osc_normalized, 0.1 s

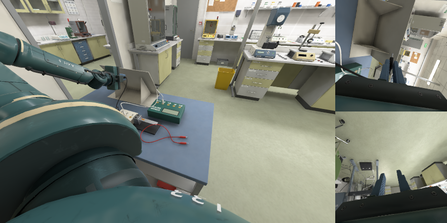R 464 -415 289, 46 -41 -78, 67 75 0, 32. L 334 686 275, 75 57 -35, 29 19 94, 11. Base. Head 46 40. Camera 88 61 537, 53 55 -64, 72 -69 0

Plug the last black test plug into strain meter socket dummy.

[0.000, 0.000, 0.000, 0.000, 0.000, 0.000, 0.43, 0.038, -0.038, 0.016, -0.073, -0.076, 0.049, 1.00, 0.000, 0.000, 0.000, 0.000, 0.000]
